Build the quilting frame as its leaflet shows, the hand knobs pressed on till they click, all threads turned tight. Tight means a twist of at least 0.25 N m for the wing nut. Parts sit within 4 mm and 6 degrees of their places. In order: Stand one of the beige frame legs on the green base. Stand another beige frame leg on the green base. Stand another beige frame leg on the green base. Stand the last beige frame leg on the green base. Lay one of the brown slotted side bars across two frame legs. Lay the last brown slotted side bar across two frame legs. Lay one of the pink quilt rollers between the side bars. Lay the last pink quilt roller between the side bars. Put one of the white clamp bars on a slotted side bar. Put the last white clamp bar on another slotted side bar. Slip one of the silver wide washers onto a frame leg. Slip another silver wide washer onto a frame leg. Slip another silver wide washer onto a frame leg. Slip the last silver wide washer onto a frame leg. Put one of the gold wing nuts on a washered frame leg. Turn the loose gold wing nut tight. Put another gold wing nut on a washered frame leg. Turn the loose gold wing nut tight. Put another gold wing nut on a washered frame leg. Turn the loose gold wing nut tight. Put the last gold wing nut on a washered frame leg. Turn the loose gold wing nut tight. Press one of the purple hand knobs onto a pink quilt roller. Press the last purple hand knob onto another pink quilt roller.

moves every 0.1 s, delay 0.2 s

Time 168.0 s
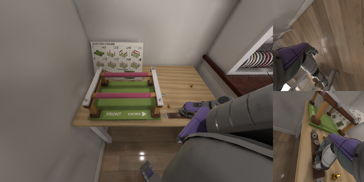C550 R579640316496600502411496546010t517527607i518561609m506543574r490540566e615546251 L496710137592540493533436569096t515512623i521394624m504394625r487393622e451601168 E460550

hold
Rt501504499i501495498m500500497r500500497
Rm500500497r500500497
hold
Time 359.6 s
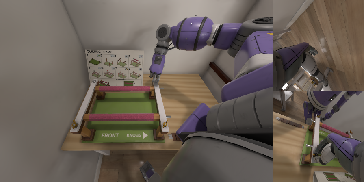C550 R529592351506598517464518409017t515531624i523563625m507563625r490540566e585526320 L496710137592539492533436569096t515512623i521394624m504394625r487393622e452601168 E460550

hold
R499500499500521500500
R498500499500542500500
R498500499500553500500
R498500500500554500500
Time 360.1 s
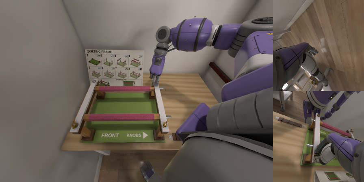C550 R529592351509598516455519413017t515531624i523563625m507563625r490540566e586527319 L496710137592539493533436569096t515512623i521394624m504394625r487393622e452601168 E460550

R497500501500554500500
R497500501500554501500m499499500
R498500501500553501500e517511477
R499500502500552501500t502501500
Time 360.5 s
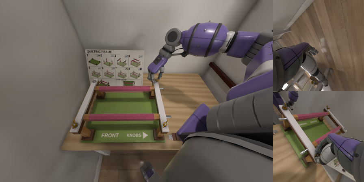C550 R528593351519598504405519476018t514530624i523563625m507564625r490540566e597531309 L496710137592540493533436569096t515512623i521394624m504394625r487393622e452601168 E460550

R498500502501544501500
R499500502500534500500m500498500
R499500502500529500500
R500500501500528500500t503502500
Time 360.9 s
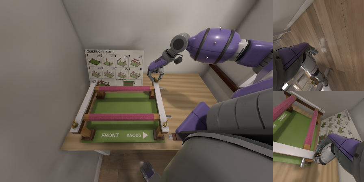C550 R528593351517598493408518535019t514530624i523563625m506564625r490540566e601534304 L496711138592540493533436569096t515512623i521394624m504394625r487393622e452601168 E460550

R500500501500529500500
R500500501500529500500t503503499
R500500502500529500500e498501502
R500500502500528500500t504504499
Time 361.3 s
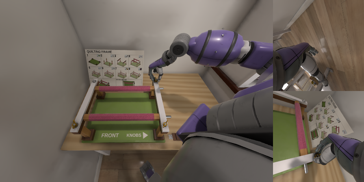C550 R527593351513598487429518568019t514529625i523563625m507564626r490540566e602534303 L496710137592540493533436569096t515512623i521394624m504394625r487393622e452601168 E460550

R500500501500528500500m499497499
R501500501500528500500
R501500501500528500500t505505499
R501500501500527500500
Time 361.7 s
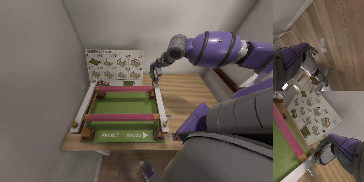C550 R527593352507598483462518591019t513529624i523563625m507564626r490540566e601533304 L496710137592540493533436569096t515512623i521394624m504394625r487393622e452601168 E460550

R501500501500521499500t507506499
R500500501500515499500m499496498
R500500501500511500500t508506499m499495498
R501500501500510500500t508507499
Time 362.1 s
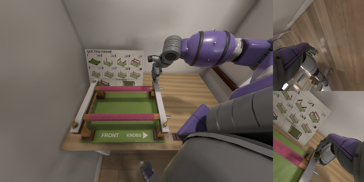C550 R527593352500598482498518598020t512529624i523563625m507565626r490540566e598532308 L496710137592540493533436569096t515512623i521394624m504394625r487393622e452601168 E460550

R501500500500510500500t509507499
R501500500499509499500t510508499m498494498
R500500500499506500500
R500500500500500500500t510508499
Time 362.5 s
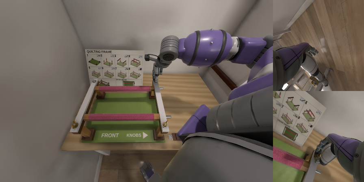C550 R527593352498598482510518598020t513529625i523563625m507565626r490540566e597531310 L496710137592540493533436569096t515512623i521394624m504394625r487393622e452601168 E460550

Rt510508498m499493498
Rt511509498
hold
Rt511509498
